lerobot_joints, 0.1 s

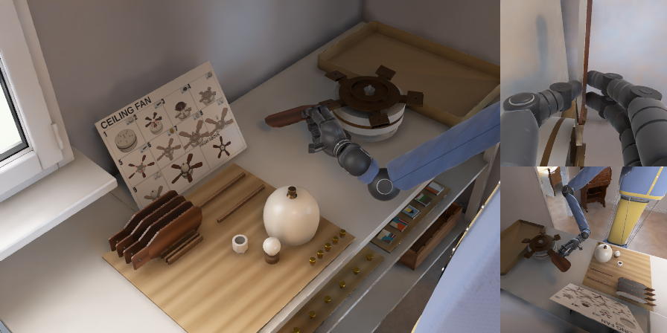R joints 36 51 -84 96 70 -46 44, 854 -462 921, 92 -38 -10, 9 -4 99, 2, tips 0 -13 177, 15 11 178, -15 11 178. Torso joints 847. Base. Camera -21 677 1996, 53 -53 -66, -72 -69 -3
{"j1.pos": 36.1, "j2.pos": 51.0, "j3.pos": -83.9, "j4.pos": 96.2, "j5.pos": 70.3, "j6.pos": -45.9, "j7.pos": 44.2, "grip.pos": 1, "thumb_x.pos": 0.0, "thumb_y.pos": -12.9, "thumb_z.pos": 176.5, "index_x.pos": 15.2, "index_y.pos": 11.0, "index_z.pos": 178.2, "middle_x.pos": -15.2, "middle_y.pos": 11.2, "middle_z.pos": 178.1, "t1.pos": 847.0, "forward.pos": 0.0, "left.pos": 0.0, "turn_left.pos": 0.0}

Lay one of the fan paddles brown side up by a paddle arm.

{"j1.pos": 36.1, "j2.pos": 51.0, "j3.pos": -83.9, "j4.pos": 96.2, "j5.pos": 70.4, "j6.pos": -45.9, "j7.pos": 44.2, "grip.pos": 4, "thumb_x.pos": 0.0, "thumb_y.pos": -15.9, "thumb_z.pos": 175.5, "index_x.pos": 15.2, "index_y.pos": 13.9, "index_z.pos": 177.2, "middle_x.pos": -15.2, "middle_y.pos": 14.2, "middle_z.pos": 177.1, "t1.pos": 847.0, "forward.pos": -0.1, "left.pos": 0.0, "turn_left.pos": 0.0}
